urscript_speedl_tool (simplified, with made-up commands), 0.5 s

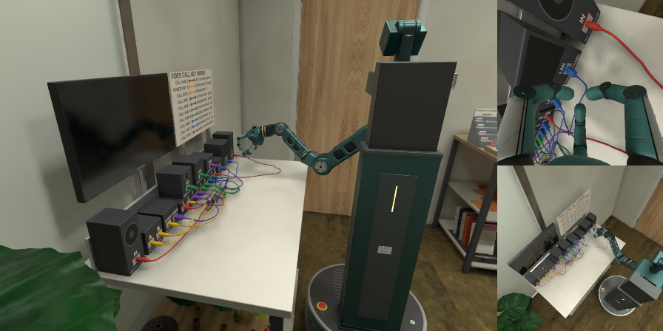R -37 448 1400, -61 77 18, 74 63 -24, 22, tips 0 -19 137, 16 9 137, -17 10 137. Base. Camera 535, 0 35 94, 100 1 0

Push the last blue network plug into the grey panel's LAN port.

speedl(in_tool([0.001, -0.027, -0.062, 0.00, 0.00, 0.00]), a=5)
rq_move(218)
set_thumb([0.000, 0.000, 0.000])
set_index([0.000, 0.000, 0.000])
set_middle([0.000, 0.000, 0.000])
set_base([0.000, 0.000, 0.000])
